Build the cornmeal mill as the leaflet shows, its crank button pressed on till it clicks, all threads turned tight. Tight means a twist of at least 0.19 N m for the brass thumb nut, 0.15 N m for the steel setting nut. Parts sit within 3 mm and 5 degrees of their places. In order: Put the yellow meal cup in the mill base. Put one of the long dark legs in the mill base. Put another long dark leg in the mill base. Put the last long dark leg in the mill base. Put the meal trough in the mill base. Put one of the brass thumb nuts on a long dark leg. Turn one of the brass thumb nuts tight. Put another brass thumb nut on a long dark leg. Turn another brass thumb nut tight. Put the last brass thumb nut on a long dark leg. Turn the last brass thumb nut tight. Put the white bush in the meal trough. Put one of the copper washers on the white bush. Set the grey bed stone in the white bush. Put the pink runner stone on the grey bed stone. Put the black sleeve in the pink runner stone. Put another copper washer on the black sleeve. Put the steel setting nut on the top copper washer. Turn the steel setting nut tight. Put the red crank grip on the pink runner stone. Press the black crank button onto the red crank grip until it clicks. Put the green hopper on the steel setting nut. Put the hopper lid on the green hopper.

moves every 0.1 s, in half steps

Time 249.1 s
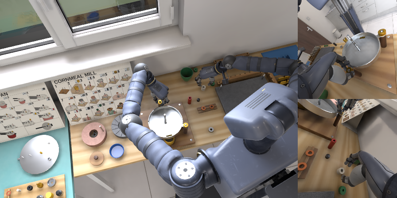C561 R558808443500600500401500514035t515522624i524572625m506572625r490540566l479539560e651737411 L493792410501600501421501562012t526466623i526438626m505440625r490459557l478459551e465731352

L497500498499544502500t489466482r500498499
L495498496498534503500
L492498497499520504500t485466482m500514492
L491498496
Lt482467482
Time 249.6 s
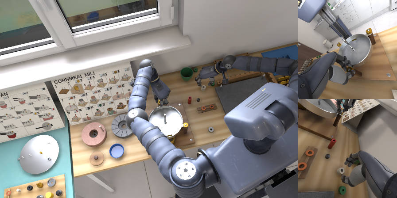C561 R558808443500600500401500514035t515522624i524572625m506572625r490540566l479539560e651737411 L494792410501600500439500579010t529465622i527438626m505442624r490457556l478459551e471730357

hold
L491498496499504502500
L491498496499510502500
L492498497499518504500
L492498497499526504500
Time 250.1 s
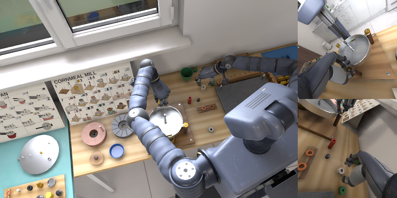C561 R558808443500600500401500514035t515522624i524572625m506572625r490540566l479539560e651737411 L494792410502600500444501583010t529464622i527437626m505442624r490457556l478459551e472730358

L492498497499530504500
L492498497499528504500
L491498496500522503500
L490498497500514503500
hold
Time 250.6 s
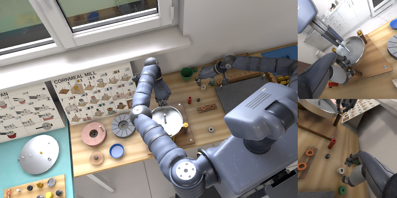C561 R558808443500600500401500514035t515522624i524572625m506572625r490540566l479539560e651737411 L494792410502600500461501592008t530463621i528437626m504443624r490457556l478459551e475729360

hold
Lt487475489i494518493m501510494
Lt495492497i497506498m501503498
Lt500501500i500499500m500499500
Lt499503500i500498500m500498500
Lt499504500i500498499m500496500
Lt499505501i500497500m500497500
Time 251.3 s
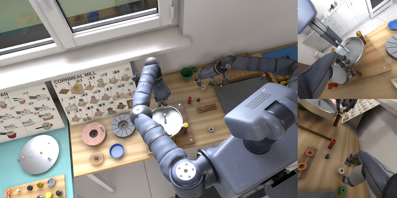C561 R558808443500600500401500514035t515522624i524572625m506572625r490540566l479539560e651737411 L493792410501600500462500593013t531465621i528434626m504439625r490457556l478459551e475729360

Lt493511502i498493500m501491500r500502503l500500503
Lt489510503i497494500m502489500r500503504l500501503
Lt489508502i497497500m503490500r500501505l501502506
Lt492504501i498500500m502497501r500501503l500501504
L501500498500496500500t495502500m501501500l500500503
